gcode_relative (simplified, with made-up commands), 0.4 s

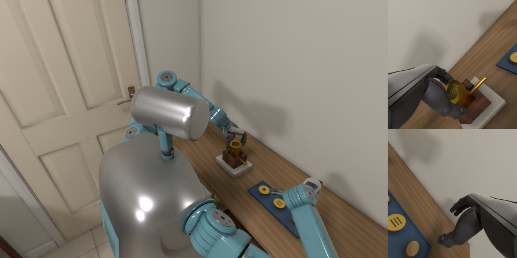R 518 -273 967, 33 -2 -94, 93 18 32, 65, tips 15 7 125, 21 87 125, 4 86 125. L 515 115 956, 0 0 -100, -99 13 0, 65, tips 14 -7 124, 22 -86 125, 4 -89 125. Base. Camera -109 -479 1676, 44 68 -59, 83 -56 -3

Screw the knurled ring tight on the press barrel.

T2 G91 G1 X1.7 Y1.4 Z0.3 A-0.2 B0.2 C48.3 S64.1
T2 M100 (thumb) 1.0 -1.2 0.0
T2 M100 (index) 0.1 2.3 0.0
T2 M100 (middle) 0.0 3.4 0.2
